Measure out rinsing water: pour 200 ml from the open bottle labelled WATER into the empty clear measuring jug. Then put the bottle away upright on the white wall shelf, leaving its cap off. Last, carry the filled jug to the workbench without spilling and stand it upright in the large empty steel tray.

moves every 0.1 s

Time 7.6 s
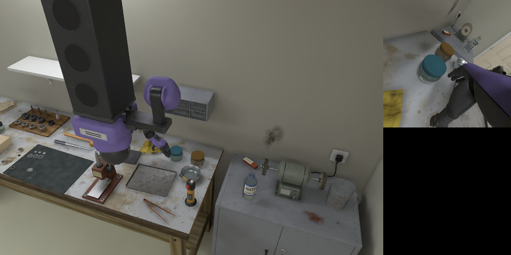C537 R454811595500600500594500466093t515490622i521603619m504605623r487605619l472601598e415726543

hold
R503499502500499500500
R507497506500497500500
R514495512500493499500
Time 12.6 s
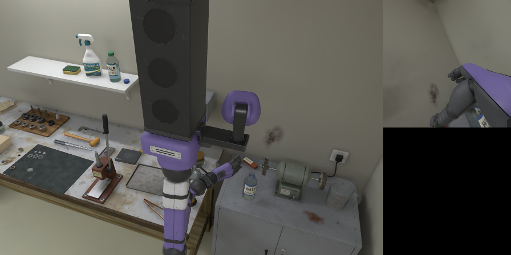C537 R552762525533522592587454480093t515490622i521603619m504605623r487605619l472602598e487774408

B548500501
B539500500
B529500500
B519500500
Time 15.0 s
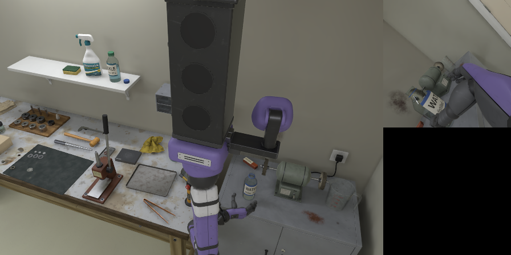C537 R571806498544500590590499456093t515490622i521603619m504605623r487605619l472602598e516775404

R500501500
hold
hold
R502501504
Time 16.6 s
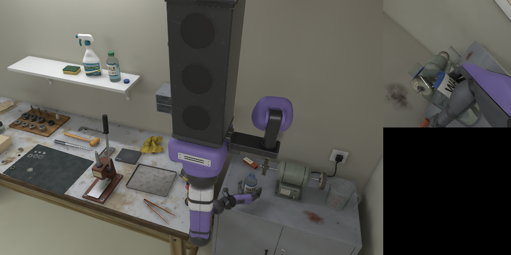C537 R583810525544501590590500456093t515490622i521603619m504605623r487605619l472602598e510779429

R501500501
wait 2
Rt500504500i500496501m500496500r500496500l500497502
Rt500505500m500495500r500495500
Rm500495500r500495500l500497502
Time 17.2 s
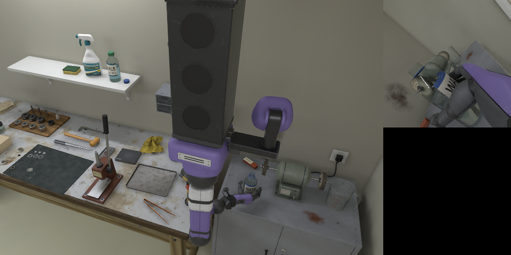C537 R583810525544501590590500456093t515493622i521600620m504602623r488602620l472599600e510779429

Rt500504500m500495500r500496500l500497502
Rt500505500m500495500r500496500l500496502
Ri500498501m500495500r500496500
Rt500505500i500490503m500495500r500496500l500496502
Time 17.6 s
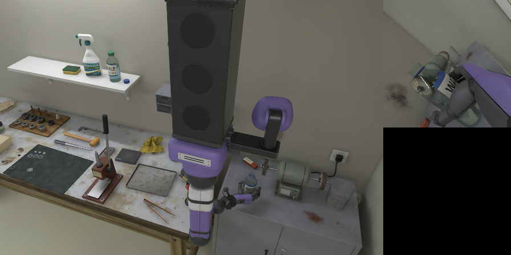C537 R583810525544501590590500456084t515499622i521599620m504596623r488597620l472595602e510779429

Rt500505500i500500501m500495500r500496500l501496502
Ri500497501m500495500r500496500l501496502
Rt500504500i500496501m500495500r500496500l500496502
Rt500503500i500495501m500495500r500496500l500496501
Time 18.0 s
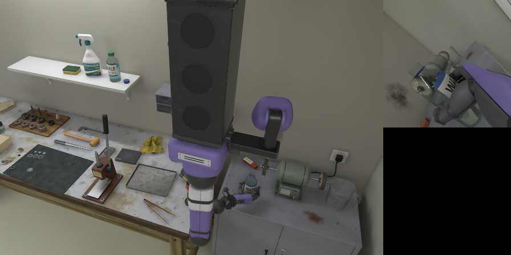C537 R583810525544501590590500456075t515503622i521595622m504591623r488592620l472591604e510779429

Rt500503500i500495501m500495500r500496500l500496501
Rt500503500i500495501m500495500r500496500l500497501
Rt500503500i500495500m500495500r500496500l500501500
Rt500498500i500495500m500495500r500496500l500501500
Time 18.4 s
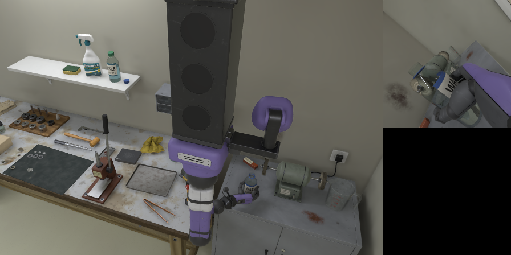C537 R583810525544501590590500456065t515506622i521587623m504584623r488587620l472587605e510779429

Rt500501500i500501500m500499500r500494500l500496501
Rt500511500i500498501m500498500
Rt501521498i500492501m500497499
Rt501527497i499488501m500494499
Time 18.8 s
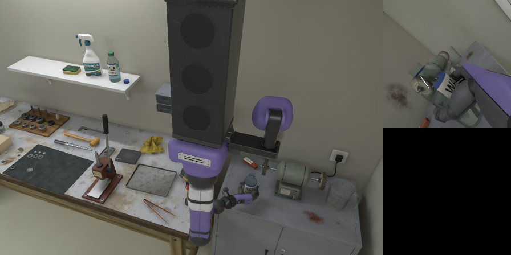C537 R583810525544501590590500456063t515507622i521586623m504583623r488584620l472583606e510779429

Rt501525497m500493499r500496500
Rt501526496i500487500m500491499l500497501
Ri500488500m500492499
Rr500496499
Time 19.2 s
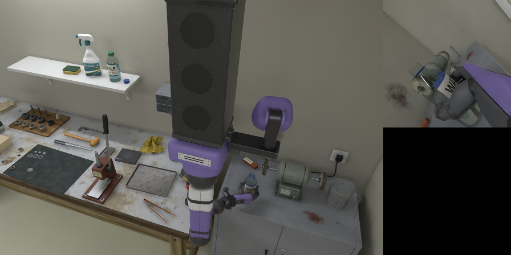C537 R583810525544501590590500456059t516509623i521583623m504581623r488583620l472581606e510779429

Rr500496499l500499500
R501496499
R503490497500500499500t500525495r500495500l501499500
R507483494
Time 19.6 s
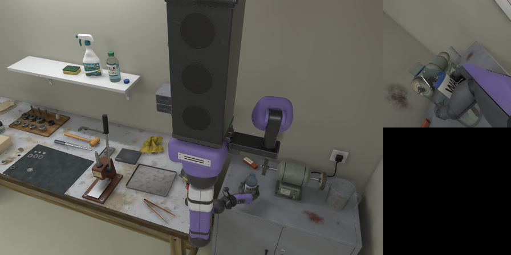C537 R583809524544501590590500456058t516510623i521583623m504581623r487582619l472581607e510779428

R512477490499501499500
R520472485497501498500t500524495r501495500l500501500
R526470482496501498500
R532472478495502498500
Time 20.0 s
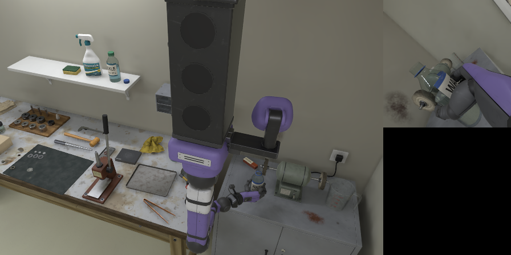C537 R592798518546503589589496454058t515510623i521583623m504581623r487582619l472582606e507779420

R537474476495503497500
R541479475494503496500
R543482476493503497500
R545484477492504497500
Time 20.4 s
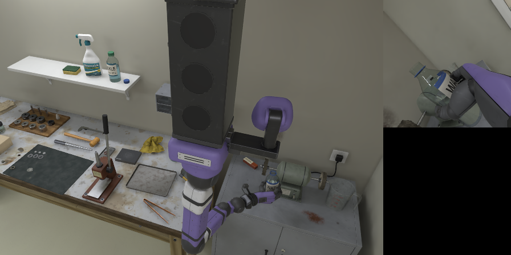C537 R609789508550509586587488452058t515510623i521583623m504581623r488582620l472582606e502778421

R547486478492504496500
R548488480492504496500
R548490481491504497500
R549490483490504497500
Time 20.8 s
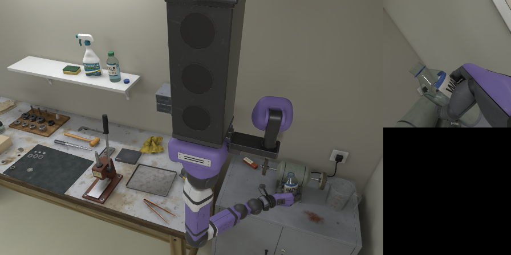C537 R630784499555517582583477449058t515510623i521583623m504581623r488582620l472582606e508779429

R549491483490505497500
R550491485489505497500
R550492487489505497500
R551493488489505496500
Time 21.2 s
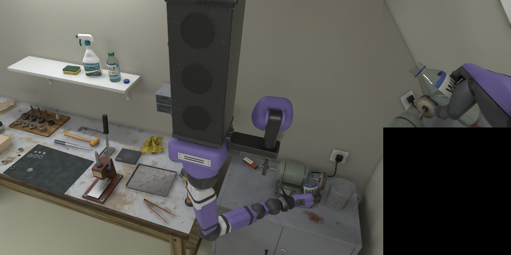C537 R652781492562527574578464448058t515510623i521583623m504581623r488582620l472582606e523778436

R551493490488505497500
R552493491487505497500
R552493493486505497500
R551495494486505497500t499524495r500495500l500499500
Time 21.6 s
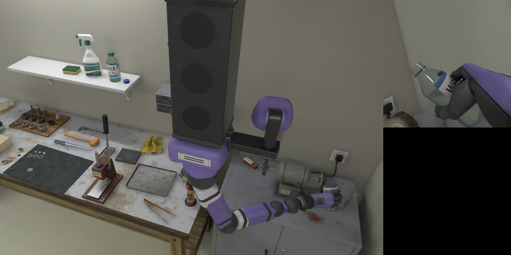C537 R675779487568537563572451451058t515510623i521583623m504581623r488582620l472582606e542773442

R551494495486505497500
R548495496485506498500
R544495497485505498500l500502500
R535496499487504499500l500503499
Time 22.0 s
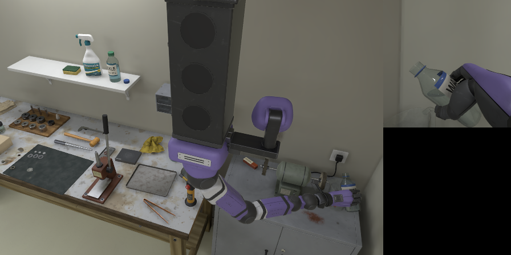C537 R696777485574546549566438458058t515510623i521583623m504581623r487582620l472582606e561762447

R527497498489503499500
R517498500492502499500l501500500
R510498499495501500500
hold
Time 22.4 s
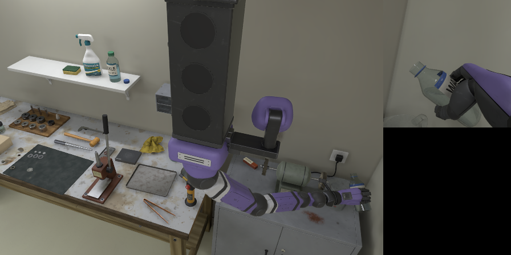C537 R705776484576550541564433463058t515510623i521583623m504581623r487582620l473584606e570755450

R501499499499500500500
R500499500
hold
hold
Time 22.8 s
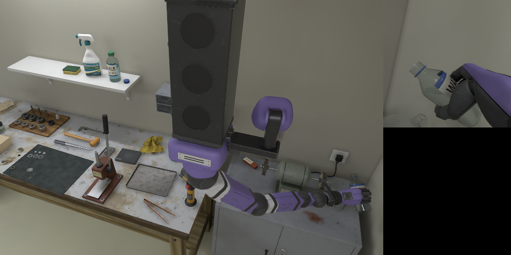C537 R705776484576551540564432464058t515510623i521583623m504581623r487582620l473583606e571754450

hold
R501500500498500500500
R501501499495500500500
R501503498492501499500
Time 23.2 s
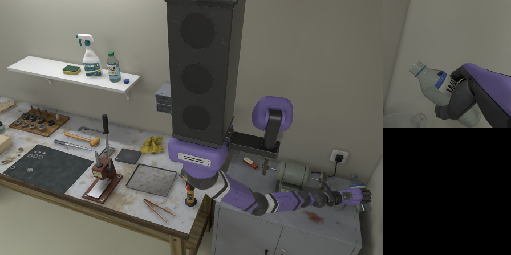C537 R705777484576552539564431466058t515510623i521583623m504581623r487582620l473583606e571754450

R501505497489501499500
R501506497487500499500
R502506496487500499500
R501506497487500499500
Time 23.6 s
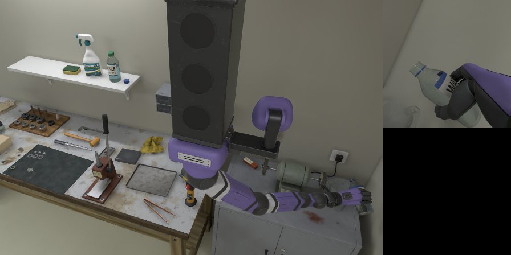C537 R706780482577557528563425478058t515510623i521583623m504581623r487582620l473583606e572753450

R500505499488500499500
R500504499490500499500
R501502500491500499500t502527494i500486499m500491498r501497500l500499500
R501501500492500499500
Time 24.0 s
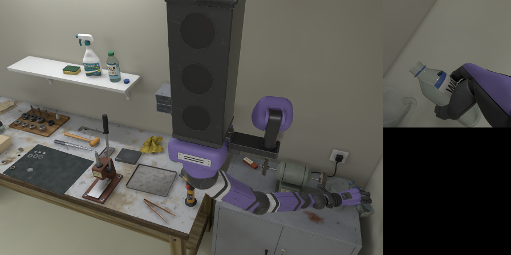C537 R706782481578559519561422490057t515510623i521583623m504581623r487582620l473583606e572753451

R500501501493500499500
R500500500493500499500t500528494m500490499l499503499
R500500501492500499500
R500500501493500500500i500486500l500504499
